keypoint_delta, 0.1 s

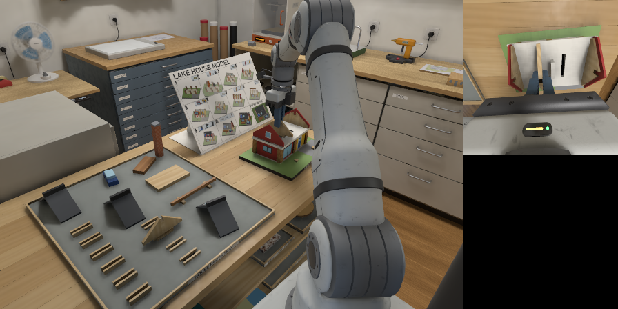R 162 460 966, 1 100 0, 63 0 77, 7. Base. Camera 585, 0 52 85, 100 -1 0

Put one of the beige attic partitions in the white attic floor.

R500503499504500506495500495
